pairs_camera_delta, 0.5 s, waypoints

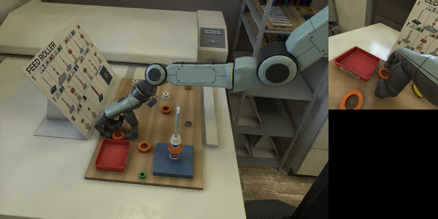R -158 99 898, -7 91 40, -100 -7 -2, 28, tips 22 23 128, 22 89 130, 8 53 89, -13 49 79. Base. Camera 663, 3 -77 -64

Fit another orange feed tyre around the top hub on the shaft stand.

position x=+0 y=+1 z=+1 grip=-8 thumb thumb_x=+0 thumb_y=+2 thumb_z=+0 index index_x=+0 index_y=-6 index_z=+0 middle middle_x=+0 middle_y=+0 middle_z=+0 ring ring_x=+0 ring_y=+0 ring_z=-1 | base forward=+0 left=+0 turn_left=+0.0
